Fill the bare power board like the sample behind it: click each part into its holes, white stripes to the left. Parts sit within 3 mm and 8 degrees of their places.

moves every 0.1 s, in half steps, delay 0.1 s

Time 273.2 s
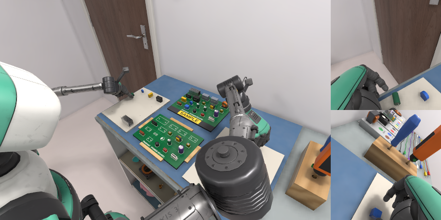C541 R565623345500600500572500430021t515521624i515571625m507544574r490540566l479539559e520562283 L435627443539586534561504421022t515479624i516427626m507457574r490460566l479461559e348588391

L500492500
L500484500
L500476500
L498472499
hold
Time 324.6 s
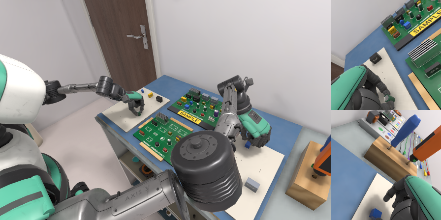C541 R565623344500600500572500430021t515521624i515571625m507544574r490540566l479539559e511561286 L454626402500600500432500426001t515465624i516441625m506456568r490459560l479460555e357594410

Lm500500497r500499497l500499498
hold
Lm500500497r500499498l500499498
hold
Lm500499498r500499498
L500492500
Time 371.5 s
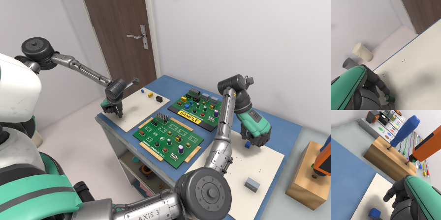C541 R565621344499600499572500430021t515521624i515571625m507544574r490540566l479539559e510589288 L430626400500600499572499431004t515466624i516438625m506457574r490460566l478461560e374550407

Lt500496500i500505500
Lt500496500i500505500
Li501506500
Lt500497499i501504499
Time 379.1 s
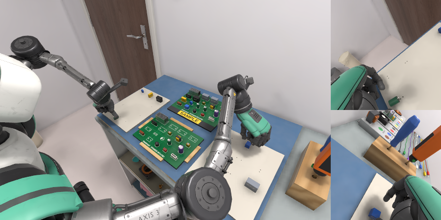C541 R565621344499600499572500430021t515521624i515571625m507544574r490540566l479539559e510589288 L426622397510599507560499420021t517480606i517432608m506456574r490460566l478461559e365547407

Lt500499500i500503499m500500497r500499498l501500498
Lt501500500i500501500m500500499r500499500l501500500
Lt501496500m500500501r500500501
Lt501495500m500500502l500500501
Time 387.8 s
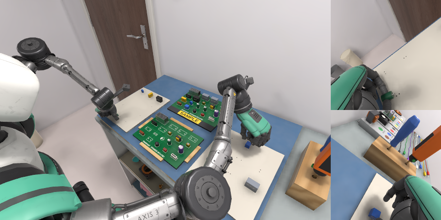C541 R565621344499600499572500430021t515521624i515571625m507544574r490540566l479539559e509588288 L426629396509599508563500423002t517467608i519444610m507456565r490458557l478459552e369550407

R500486500
R499478497e488492505 Le504484496
R499476497e484488510 L498502499e505484494
R498468499e479476510 Le506476492
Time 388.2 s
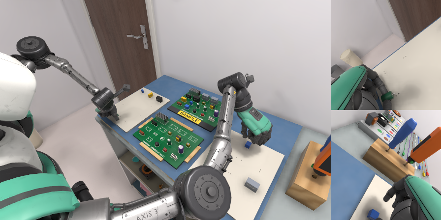C541 R566618344500600500572500430021t515521624i515571625m507544574r490540566l479539559e508586289 L427629396509599508563500423002t517467608i518444610m507456565r490458557l478459552e370547406

R498470499e479470510 Le509478491
R498464499e479462510 Le509474491
R498462499e478456509 L499502502e510472489
R500460500e477452511 Le513472488
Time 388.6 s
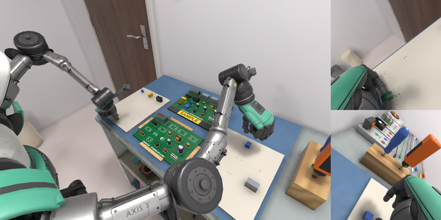C541 R565610344500600500572500430021t515521624i515571625m507544574r490540566l479539559e503578291 L427629397509599508563500423002t517467608i518444610m507456565r490458557l478459552e372541404

R499458502e476450512 Le513472488
R498456499e477450511 Le511474487
R500456500e477448511 Le511474487
R500456500e478446513 L498500499e510476489
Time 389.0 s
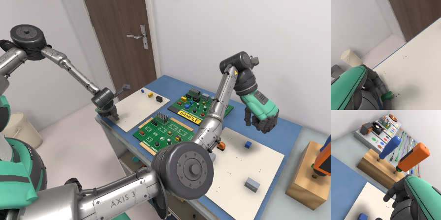C541 R565601344500600500572500430021t515521624i515571625m507544574r490540566l479539559e499567293 L427629397509599508563500423002t517467608i518444610m507456565r490458557l478459552e374536402

R500458500e479446512 L498498499e510478489
R499458502e479446512 Le510478489
R499460502e479446512 Le510478489
R500464500e479446512 L499498502e510480489
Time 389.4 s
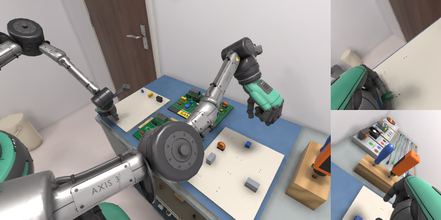C541 R565592344500600500572500430021t515521624i515571625m507544574r490540566l479539559e494556296 L426629396509599508563500423002t517467608i518444610m507456565r490458557l478459552e377531400

R500466500e479444512 Le511480487
R498472499e478442513 Le511480487
R500476500e480450513 Le510484489
R500482500e486462511 L500498500501500498500e506490492
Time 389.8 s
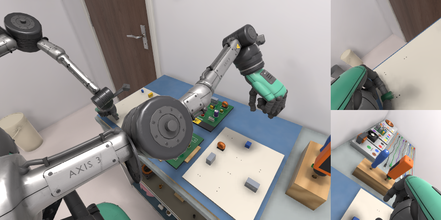C541 R565586344500600500572500430021t515521624i515571625m507544574r490540566l479539559e490544299 L426629397509599508563500423002t517467608i518444610m507456565r490458557l478459552e379527397

R500488500e491476509 L500498500e504496497
R501490503500500500500e494484508 Lt500494497i502509494
R500496500e497496505
hold
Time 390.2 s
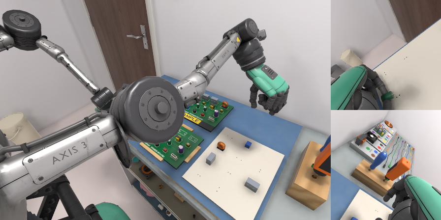C541 R565584344500600500572500430021t515521624i515571625m507544574r490540566l479539559e488541300 L426629397510599508564500423002t517467607i518444609m507456565r490458557l478459552e379527397

hold
hold
L502492501500516500500e489500504
L504486502499532502500e470502512
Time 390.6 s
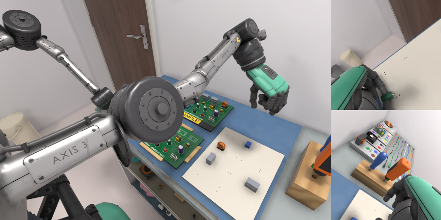C541 R565584344500600500572500430021t515521624i515571625m507544574r490540566l479539559e488541300 L427629397510599508563500422002t517467607i518444609m507456565r490458557l478459552e378526397

L504480502498548504500e445508520
L505476503498558504500e428514522
L504472504498564504500e419520518
L505474503498564504500e417520514
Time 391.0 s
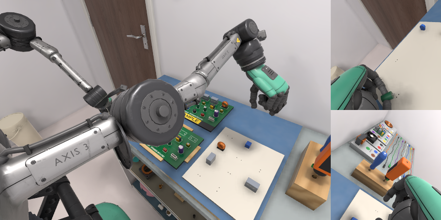C541 R566584344500600500572500430021t515521624i515571625m507544574r490540566l479539559e488541300 L428624397509599504532500405002t517467607i518444609m507456565r490458557l478459552e365529401

L507474504499564502500e417518510
L507476504499564502500e424508504
L509472504499564502500e424504500
L509472504501564503500
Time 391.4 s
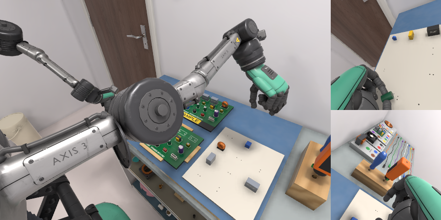C541 R565584344500600500572500430021t515521624i515571625m507544574r490540566l479539559e488541300 L429619399507600499486500401002t517467607i518444609m507456565r490458557l478459552e349531402

L504478504501564503500
L507478504501564503500e439498492
L505486503501564503500
L504494504502564501500
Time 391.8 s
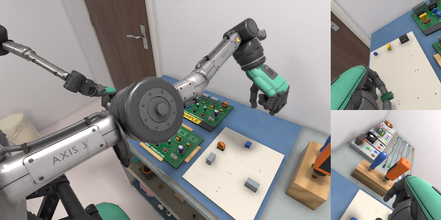C541 R565584344500600500572500430021t515521624i515571625m507544574r490540566l479539559e488541300 L430614399504600498444500417002t517467607i518444609m507456565r490458557l478459552e337531400

L506498505502564501500e460504491
L508498506504564502500
L506500505504564502500e480502495
L506498505504560500500e488498496
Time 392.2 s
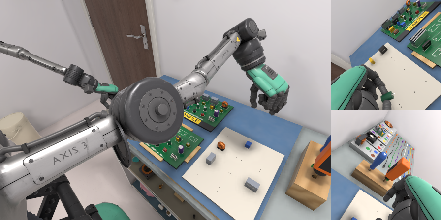C541 R565584344500600500572500430021t515521624i515571625m507544574r490540566l479539559e488541300 L431614401501600499413500451002t517467607i518444609m507456565r490458557l478459552e332531399

L506496505509544500500e498498499
L507494504514526503500
L507494504521520504500
L507494504527520505500
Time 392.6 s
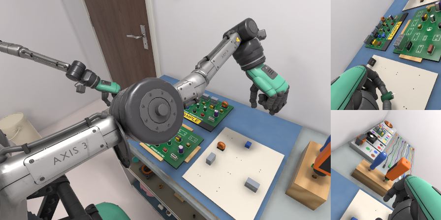C541 R565584344500600500572500430021t515521624i515571625m507544574r490540566l479539559e488542300 L433614402499600506403501477002t517467607i518444609m507456565r490458557l478459552e332530399

L507494504530522504500
L505494503532522503500
L503496499539522502500
L501500498547522499500
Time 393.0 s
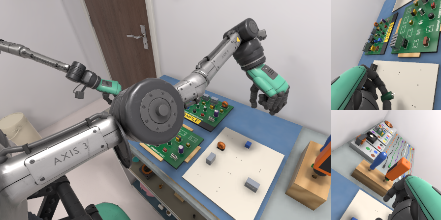C541 R565584344500600500572500430021t515521624i515571625m507544574r490540566l479539559e488542300 L434612404500596528400502493002t517467607i518444609m507456565r490458557l478459552e334531399

L498500495550522498500
L496500494551522496500
L495502493553522493500
L495506493554520491500
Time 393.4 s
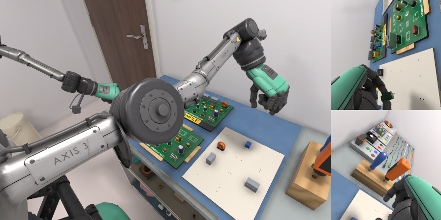C541 R565584344500600500572500430021t515521624i515571625m507544574r490540566l479539559e488542300 L434612404508580560400503509002t517467607i518444609m507456565r490458557l478459552e333535399

L493506492555518489500
L494506490558514487500
L492508489561510486500
L490508488562510484500e509560491
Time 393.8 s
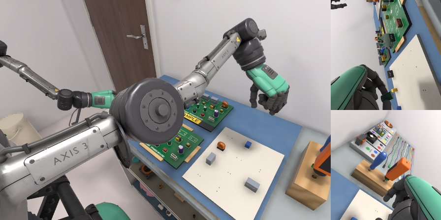C541 R565584344500600500572500430021t515521624i515571625m507544574r490540566l479539559e488542300 L433612403521549584402505521002t517467607i518444609m507456565r490458557l478459552e334544399

L491508491555508485500e508558488
L490506493545508487500e511540492
L496502496527506491500e513520497
L498500499511502496500
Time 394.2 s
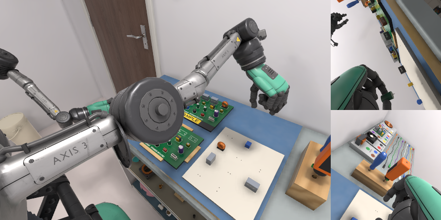C541 R565584344500600500572500430021t515521624i515571625m507544574r490540566l479539559e488541300 L431612402529515595404506528002t517467607i518444609m507456565r490458557l478459552e336552397

hold
hold
L501514503
L500530504500498500500
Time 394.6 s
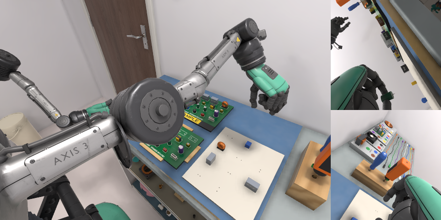C541 R565584344500600500572500430021t515521624i515571625m507544574r490540566l479539559e488541300 L432612402529513595404506529002t517467607i518444609m507456565r490458557l478459552e337553397

L500540504
L500540504499498497500
L500536504499498497500
L499532502
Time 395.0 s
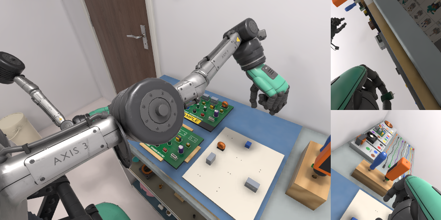C541 R565584344500600500572500430021t515521624i515571625m507544574r490540566l479539559e488542300 L432620403528513595404507527002t517467607i518444609m507456565r490458557l478459552e340558396

L500522500500498500500
L500514500
L502506501
L500502500
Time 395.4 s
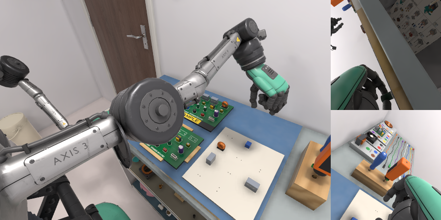C541 R565584344500600500572500430021t515521624i515571625m507544574r490540566l479539559e488542300 L432624403527513595404507526002t517467607i518444609m507456565r490458557l478459552e342560396

hold
hold
L500502500
L498504499
L498506499
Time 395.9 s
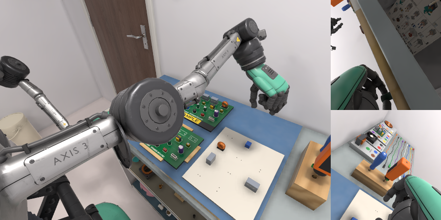C541 R565584344500600500572500430021t515521624i515571625m507544574r490540566l479539559e488542300 L432625403527513595404507526002t517467607i518444609m507456565r490458557l478459552e342560395

L500506500
L500504500
L500502500
hold
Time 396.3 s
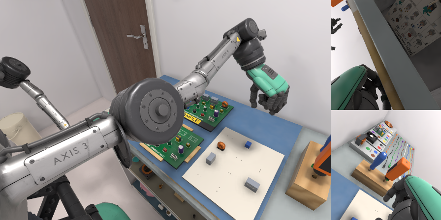C541 R565584344500600500572500430021t515521624i515571625m507544574r490540566l479539559e488542300 L432626403527513595404507526000t517466607i519448607m507456565r490458557l478459552e342561395

Lt500495498i501504498
Lt501495498i500504499
hold
Lt501496498i500503499
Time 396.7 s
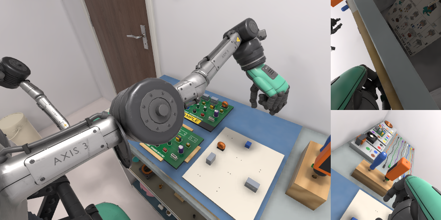C541 R565584344500600500572500430021t515521624i515571625m507544574r490540566l479539559e488542300 L432626403527513595404507526000t517465606i519449607m507456565r490458557l478459552e342561395

L500502500t500501500i500498499m500500501r500500501l500500501
L500506500t500505501i499491500m499501504r500501504l501501503
Lt500511501i498486501m499500506r500501505l501501504
Lt500514502i498483501m499500506r500501506l501501504
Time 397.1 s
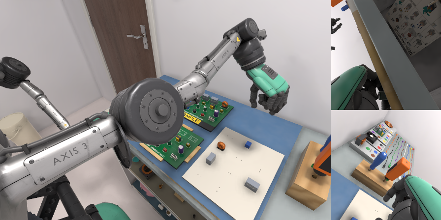C541 R565584344500600500572500430021t515521624i515571625m507544574r490540566l479539559e488542300 L432627403527513595404507526000t517466606i519445607m507456567r490459559l478460554e343561395

L500500500t500510501m500500505r500501505l501501504
Lt500503500l501501503
Lm500500502
hold
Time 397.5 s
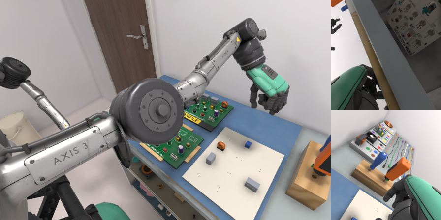C541 R565584344500600500572500430021t515521624i515571625m507544574r490540566l479539559e488542300 L432627403527513595404507526018t517476607i517431607m506456573r490460565l479461559e343561395

Lm500500501
hold
hold
Lr500500501
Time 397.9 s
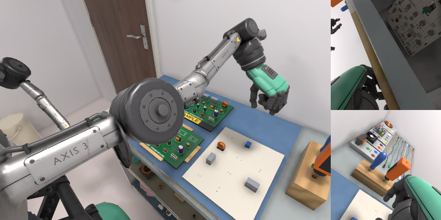C541 R565584344500600500572500430021t515521624i515571625m507544574r490540566l479539559e488542300 L432627403527513595404507526017t517476607i517431607m506456574r490460565l479461559e343561395

hold
hold
hold
hold
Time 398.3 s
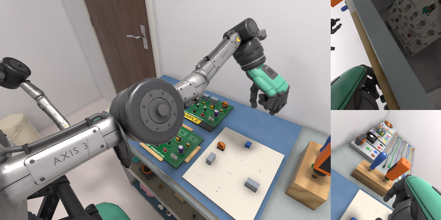C541 R565584344500600500572500430021t515521624i515571625m507544574r490540566l479539559e488542300 L432627403527513595404507526017t517476607i517431607m506456574r490460566l479461559e343561395

L499488497e501492503
L498476495e496486504
L497464492e488482505
L497460492e484482505
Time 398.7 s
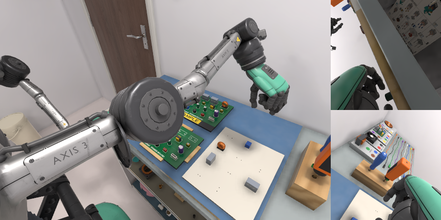C541 R565584344500600500572500430021t515521624i515571625m507544574r490540566l479539559e488541300 L431623402527513595404507526017t517476607i517431607m506456574r490460566l479461559e342559396

L498462495e485482504
L499468497496500500500
L503476504478496504500
L507480508456494512500
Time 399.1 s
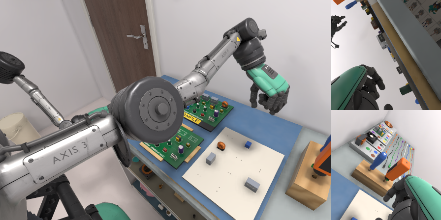C541 R565584344500600500572500430021t515521624i515571625m507544574r490540566l479539559e488541300 L431616402526519595403508525017t517476607i517431607m506456574r490460566l479461559e338555397

L510478512438492516500
L510478512427490517500
L510478512423488515500e475440505
L508480511424486513500e487444504
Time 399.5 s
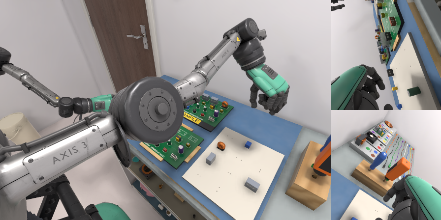C541 R565584344500600500572500430021t515521624i515571625m507544574r490540566l479539559e488541300 L433614404516563576401506515017t517476607i517431607m506456574r490460566l479461559e331544398

L506482510428482511500e494454504
L504484506431478508500e496464503
L498490504436476504500e497472501
L496492503439474501500
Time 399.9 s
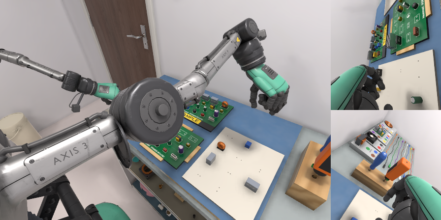C541 R565584344500600500572500430021t515521624i515571625m507544574r490540566l479539559e488542300 L434612404504592538400504499017t517476607i517431607m506456574r490460566l479461559e330536398

L492494498448474501500
L492494494456476498500
L490498493466480496500
L492500494475484496500
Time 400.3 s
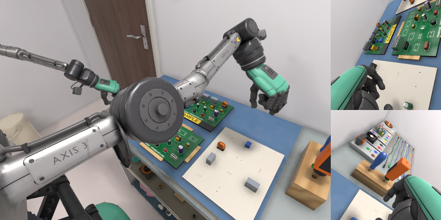C541 R565584344500600500572500430021t515521624i515571625m507544574r490540566l479539559e488541300 L432612402502600507402503482017t517476607i517431607m506456574r490460566l479461559e328534398

L493500496487492500500
hold
hold
L501500498500500500500
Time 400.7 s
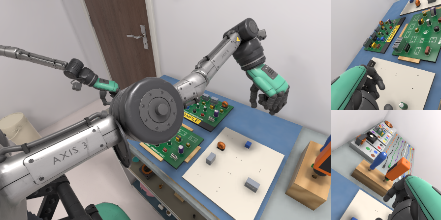C541 R565584344500600500572500430021t515521624i515571625m507544574r490540566l479539559e488541300 L431612401502600501402502478017t517476607i517431607m506456574r490460566l479461559e327534397

hold
R500500500
R500504500 L500498500
R500508500e502510501 Le497504501
R500516500e504524500 Le496510500
R500522500499500502500e507538499 Le493518501
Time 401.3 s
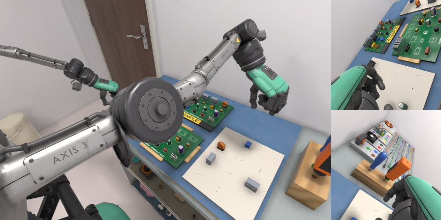C541 R565585344500600500572500430021t515521624i515571625m507544574r490540566l479539559e488543300 L431612401502600501402502478017t517476607i517431607m506456574r490460566l479461559e327535398

R500524500e508546497 Le491520500
R500530500e511554496 L500498500e491526500
R502532501e511558496 Le489528499
R500538500e511566496 Le488534501
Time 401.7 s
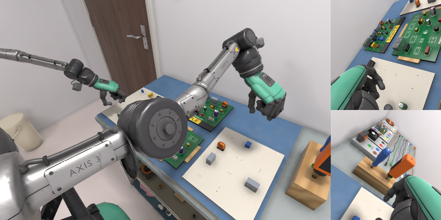C541 R565591344499600499572500430021t515521624i515571625m507544574r490540566l479539559e490554299 L431612402502600502402502478017t517476607i517431607m506456574r490460566l479461559e325540398

R500540500e511570496 L500496500e488536501
R500542500e511572496 Le490538502
R500544500e510572498 Le490540502
R501544498e509572500 L501498498e492540503
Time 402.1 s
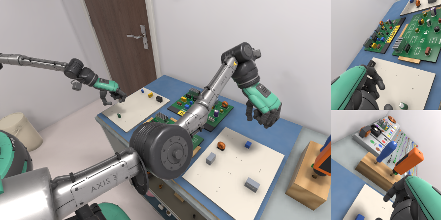C541 R565600345499600499572500430021t515521624i515571625m507544574r490540566l479539559e492569299 L431612401502600502402502478017t517476607i517431607m506456574r490460566l479461559e323548398

R501544498e509570500 Le495540502
R500544500e508570502 Le495540502
R500544500e510570503 Le496542503
R500540500e509570504 Le496544503
